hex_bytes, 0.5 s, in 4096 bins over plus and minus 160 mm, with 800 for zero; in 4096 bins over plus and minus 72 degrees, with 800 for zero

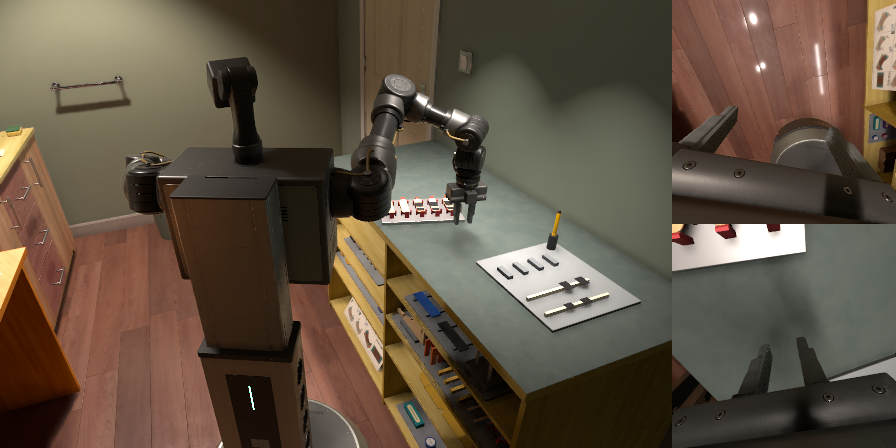R 366 726 1235, 0 100 1, 99 0 13, 32. L -461 916 1473, 0 100 0, 99 0 -11, 110. Camera 1650, -2 51 86, 100 4 0

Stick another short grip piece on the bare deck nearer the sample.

180A637E38037FC772B59800801800800800800000
